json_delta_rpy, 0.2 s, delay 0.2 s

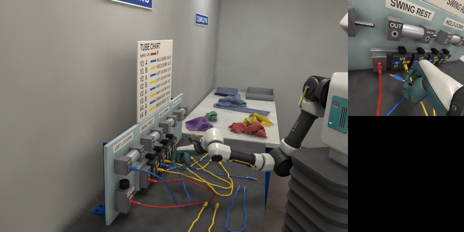R 516 -371 938, 40 6 -92, 42 -90 12, 0, tips 16 38 107, 19 53 108, 6 45 63, -10 43 56, -22 42 51. Base. Camera 814 812 1510, -22 -94 -26, -97 22 3

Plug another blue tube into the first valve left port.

{"arm": {"position": {"x": 0.8, "y": -0.8, "z": -7.9}, "rotation": {"roll": -0.7, "pitch": 0.5, "yaw": -10.7}}}
